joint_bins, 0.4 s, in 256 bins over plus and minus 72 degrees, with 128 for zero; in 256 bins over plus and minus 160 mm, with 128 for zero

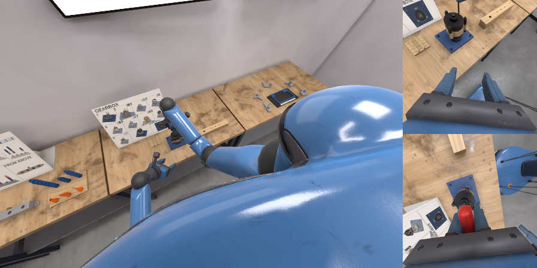R joints -14 24 87 0 -111 -69, 557 -96 177, 0 0 -100, -99 13 0, 22. L joints -20 -18 120 22 -68 145, 394 20 136, 39 -52 -76, -80 -60 0, 60. Torso joints 831. Base. Camera 90 -31 881, 45 -24 -86, -47 -88 0

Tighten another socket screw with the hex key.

124 129 125 128 130 49 1 128 128 128 128 128 128 162 128 128 128 128
